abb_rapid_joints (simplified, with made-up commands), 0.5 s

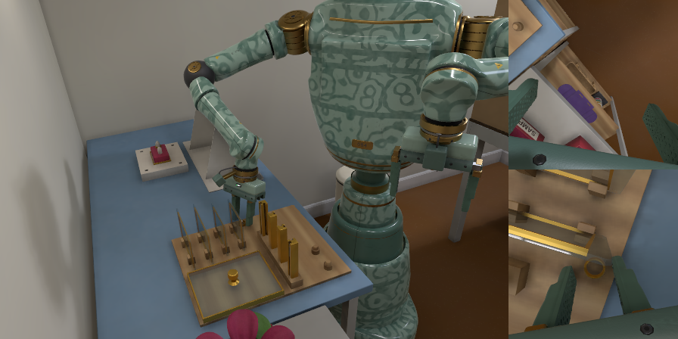R joints 71 51 -103 109 -150 74 60, 419 -249 29, 20 -3 -98, -17 -99 -1, 38. L joints 102 41 -95 95 130 -108 88, 499 209 275, 0 0 -100, 0 100 0, 110. Torso joints 378. Base. Camera 1160 239 685, -75 -44 -49, -48 88 -6
T_ROB_R: MoveAbsJ [70.6,51.4,-103.0,109.3,-150.4,74.4,60.1], v10, fine, tool0;
T_ROB_R: g_MoveTo 38.2;
T_ROB_L: MoveAbsJ [102.2,40.9,-95.3,94.9,129.9,-108.1,88.3], v10, fine, tool0;
T_ROB_L: g_MoveTo 110.0;
Set_torso [378.3];
Set_base [0.0,0.0,0.0];

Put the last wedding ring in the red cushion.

T_ROB_R: MoveAbsJ [70.3,51.3,-103.5,108.3,-150.2,72.6,60.6], v20, fine, tool0;
T_ROB_R: g_MoveTo 15.2;
T_ROB_L: MoveAbsJ [102.3,40.9,-95.3,95.0,130.0,-108.1,88.4], v10, fine, tool0;
